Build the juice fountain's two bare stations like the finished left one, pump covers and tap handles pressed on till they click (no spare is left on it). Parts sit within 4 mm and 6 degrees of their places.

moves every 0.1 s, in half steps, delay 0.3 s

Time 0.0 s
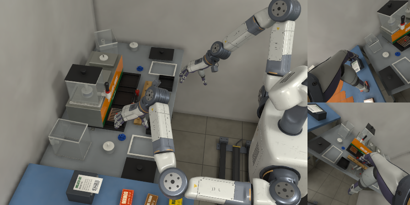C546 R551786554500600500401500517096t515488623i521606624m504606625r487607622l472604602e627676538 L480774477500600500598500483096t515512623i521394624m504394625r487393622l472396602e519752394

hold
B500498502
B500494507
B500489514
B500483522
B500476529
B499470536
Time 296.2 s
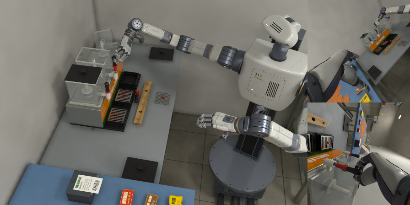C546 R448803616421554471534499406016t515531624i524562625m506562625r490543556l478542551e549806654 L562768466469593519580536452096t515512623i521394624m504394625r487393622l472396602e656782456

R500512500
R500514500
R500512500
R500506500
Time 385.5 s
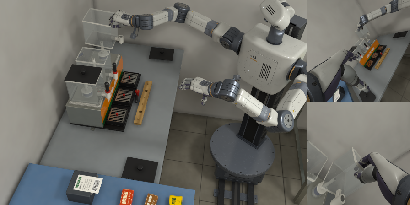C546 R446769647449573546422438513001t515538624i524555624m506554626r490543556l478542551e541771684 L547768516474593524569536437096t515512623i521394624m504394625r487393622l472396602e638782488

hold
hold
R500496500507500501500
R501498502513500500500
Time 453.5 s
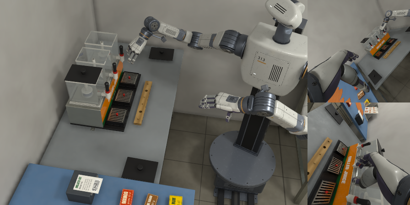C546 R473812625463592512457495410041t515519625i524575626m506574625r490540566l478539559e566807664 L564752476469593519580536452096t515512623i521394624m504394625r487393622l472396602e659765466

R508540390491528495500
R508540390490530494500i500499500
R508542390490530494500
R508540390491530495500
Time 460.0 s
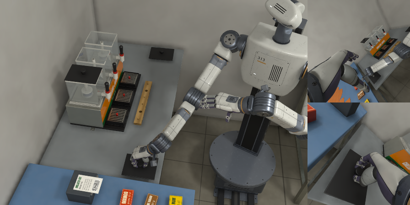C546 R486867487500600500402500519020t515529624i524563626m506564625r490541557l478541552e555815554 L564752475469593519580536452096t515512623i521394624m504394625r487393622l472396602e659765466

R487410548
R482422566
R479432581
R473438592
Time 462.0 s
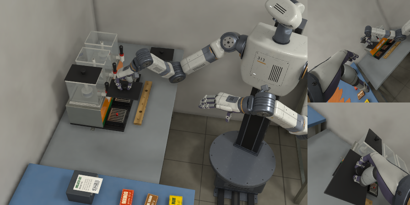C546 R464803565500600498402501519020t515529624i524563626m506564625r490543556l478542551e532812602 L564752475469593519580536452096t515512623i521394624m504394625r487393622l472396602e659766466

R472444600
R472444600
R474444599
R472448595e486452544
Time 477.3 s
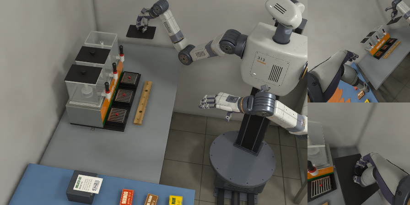C546 R481801685479597486441499581022t515527624i524565626m507564625r490542557l478542551e554817645 L564752476469593519580536452096t515512623i521394624m504394625r487393622l472396602e659765466

R434438427
R437446437
R438456448499500503500
R434470463e471452500
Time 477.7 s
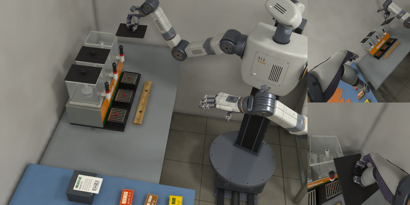C546 R468788670479597486442499581022t515527624i524565626m507564625r490542557l478542551e543808643 L564752476469593519580536452096t515512623i521394624m504394625r487393622l472396602e659765466

R427482477
R417496493
R408506506
R396516514
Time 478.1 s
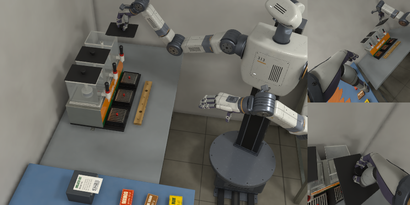C546 R455781661478597486442499582022t515527624i524565626m507564625r490542557l478542551e535798642 L564752475469593519580536452096t515512623i521394624m504394625r487393622l472396602e659765466

R395520516
R406518516t502508498i498494498r500501499
R427516515
R457516512
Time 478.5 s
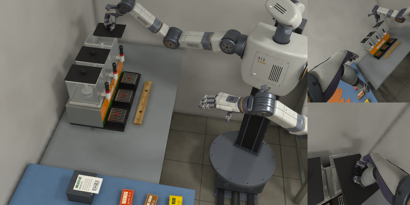C546 R436782662479597485442499582022t515527624i524565626m507564625r490542557l478542551e529786642 L564752476469593519580536452096t515512623i521394624m504394625r487393622l472396602e659765466

R478518506
R492516502
R496512500
hold
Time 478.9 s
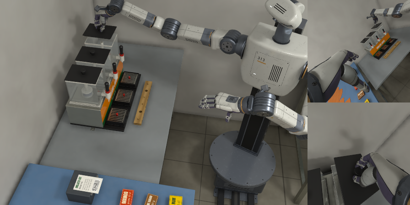C546 R423786664478597486442499582022t515527624i523565625m507564625r490543556l478542551e526770641 L564752475469593519580536452096t515512623i521394624m504394625r487393622l472396602e659766466

hold
hold
hold
hold
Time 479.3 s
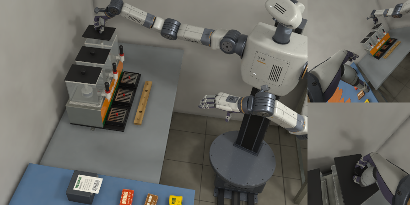C546 R423788664478596486442499582022t515527624i523565625m507564625r490543556l478542551e526771641 L564752476469593519580536452096t515512623i521394624m504394625r487393622l472396602e659765466

R504504494502500499500t500508498
R506506488
R508508485504498498500
R508508485
R508510485504498498500
R507508488
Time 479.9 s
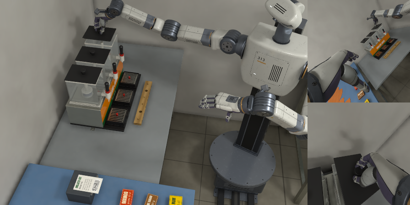C546 R423789663478597486442498581022t515527624i523565625m507564625r490543556l478542551e526772641 L564752476469593519580536452096t515512623i521394624m504394625r487393622l472396602e659765466

R506510490
R502510495
R502512499
R500512500
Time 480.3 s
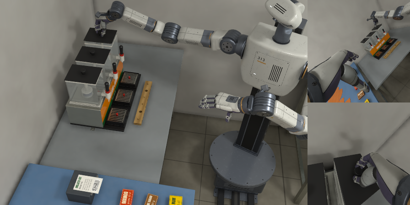C546 R425791660479597488441497581022t514527624i523565625m507564625r490543556l478542551e526777641 L564752476469593519580536452096t515512623i521394624m504394625r487393622l472396602e659765466

R500512500
R500508500
hold
R500502500
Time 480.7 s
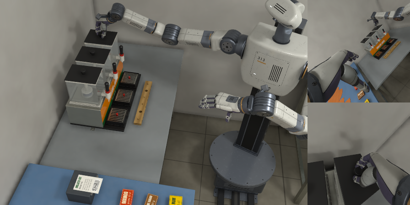C546 R425794660479597488441497581022t514527624i523565625m507564625r490543556l478542551e527779641 L564752476469593519580536452096t515512623i521394624m504394625r487393622l472396602e659765466

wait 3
Rt501506499i500496499
R500500500t500502500i500499500m500499500
Rt500499500i500501500m500501500
Rt500497500i500503500m500504500
Rt500495500i500505500m500506500
Rt500493500i500508500m500510501r500500503l500500503
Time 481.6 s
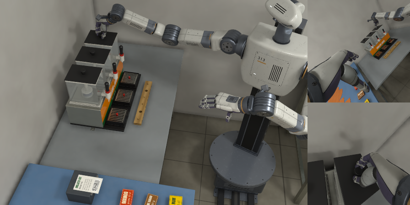C546 R425795660479597488441497581023t514526624i524565625m507564625r490543556l478542551e527780641 L564752475469593519580536452096t515512623i521394624m504394625r487393622l472396602e659765466

Rt500495500i500506500r500499504l500499503
Rr500498507l501498506
Rt501500500m500503500l500499504
Rr500500503l500500503
Rr500500502l500500502
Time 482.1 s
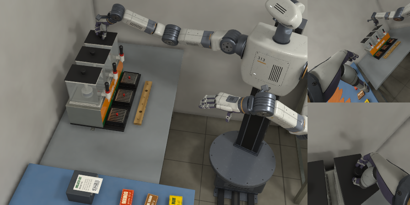C546 R425795660479597488441497581037t514520624i524573625m507572625r490542558l478541553e527780641 L564752475469593519580536452096t515512623i521394624m504394625r487393622l472396602e659765466

Rr500500502
Rm499501501r500499503e503496507
Rm499500501r500500502l500500501e506492513
R500500500r500499501e508488516
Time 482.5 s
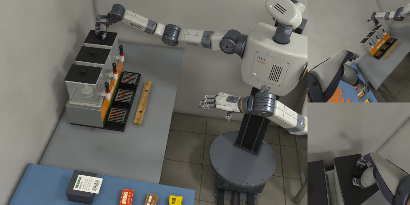C546 R425795660479597488441497581039t515520624i524573625m507575625r490541564l478540558e527780641 L564752475469593519580536452096t515512623i521394624m504394625r487393622l472396602e659765466

Re506484517
Rl501499501e507482519
Rm500499500e509484518
Re508484516
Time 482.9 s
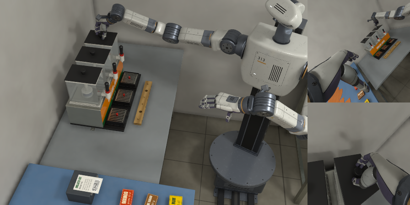C546 R425794660479597488441497581039t515520624i524573625m506575626r490540566l478540559e528778643 L564752475469593519580536452096t515512623i521394624m504394625r487393622l472396602e659765466

R499502498
R499502498500500500500m501499500e506484513
Re507482514
hold
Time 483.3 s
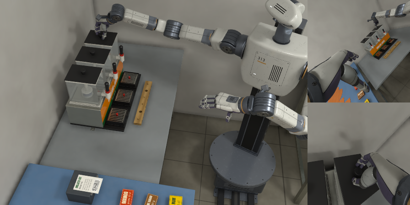C546 R425794660479597488441497581039t515520624i524573625m506574626r490540566l479539560e529775646 L564752475469593519580536452096t515512623i521394624m504394625r487393622l472396602e659766466

Rm500499500
hold
hold
R500498500t500499500i500502500m500501500
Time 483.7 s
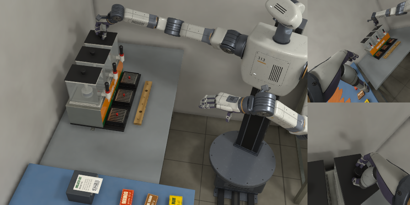C546 R425794660479597489441497581039t515520624i524573625m507574625r490540566l479539560e530772648 L564752476469593519580536452096t515512623i521394624m504394625r487393622l472396602e659766466

R500484500t500487500i500513500m500515499
R502470499t500484500i500516500m500519499
R505464497m500514500
R516470497m500505500
R532474494t500498500
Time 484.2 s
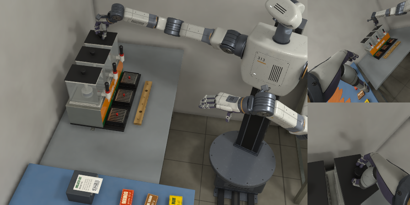C546 R425793660479597488441497581052t515514624i524580625m507581625r490540566l479539560e530772648 L564752476469593519580536452096t515512623i521394624m504394625r487393622l472396602e659766466

R551478491e523534525
R572472488
R587466488
R596462483
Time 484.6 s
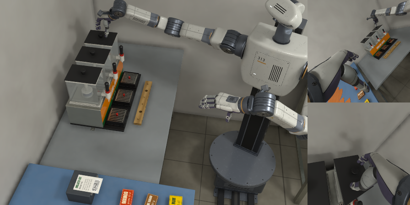C546 R429787659479597488441497581071t515504624i524590625m507590625r490540566l479539560e530773649 L564752475469593519580536452096t515512623i521394624m504394625r487393622l472396602e659765466

R598464482
R596464483
R592466485e523524516
R578470487e518512514
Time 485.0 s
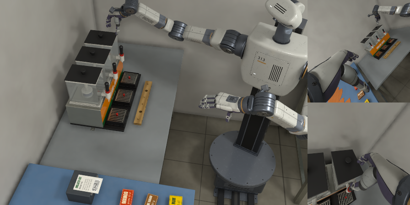C546 R446780656478597489441496581071t515504624i524590625m507590625r490540566l479539560e537782654 L564752476469593519580536452096t515512623i521394624m504394625r487393622l472396602e659765466

R561478489
R536486492
R517494494
hold
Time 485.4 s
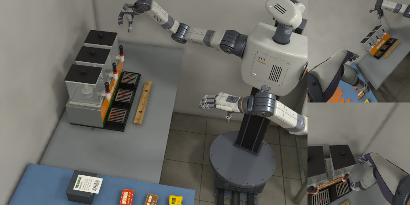C546 R463774654478597489441496581071t515504624i524590625m507590625r490540566l479539560e542788657 L564752475469593519580536452096t515512623i521394624m504394625r487393622l472396602e658766466

hold
hold
hold
R500500500
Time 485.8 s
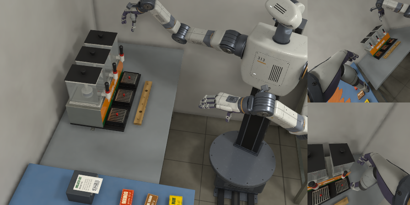C546 R467772653479597488441497581071t515504624i524590625m507590625r490540566l479539560e542789657 L564752475469593519580536452096t515512623i521394624m504394625r487393622l472396602e659765466

hold
hold
hold
hold
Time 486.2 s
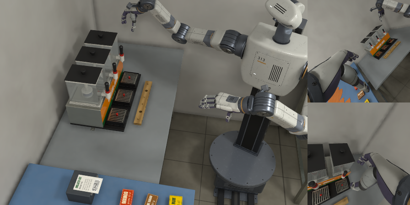C546 R467772653479597488441497581071t515504624i524590625m507590625r490540566l479539560e542789657 L564752475469593519580536452096t515512623i521394624m504394625r487393622l472396602e659765466

hold
hold
